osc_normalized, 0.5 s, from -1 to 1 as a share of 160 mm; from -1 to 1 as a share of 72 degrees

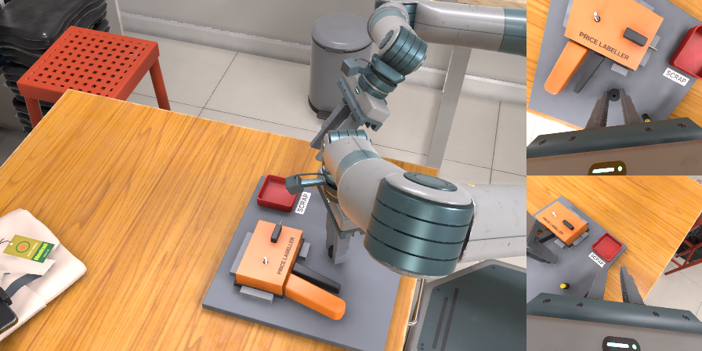R 542 107 104, 45 33 -83, 59 -81 0, 28. L 448 284 32, 0 0 -100, 61 -79 0, 26. Camera 283 1009 1006, 27 -63 -72, -93 -38 -2

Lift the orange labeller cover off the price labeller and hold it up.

[0.000, 0.000, 0.000, 0.000, 0.000, 0.000, 0.57, 0.001, 0.003, 0.068, 0.000, 0.000, 0.000, 0.32]
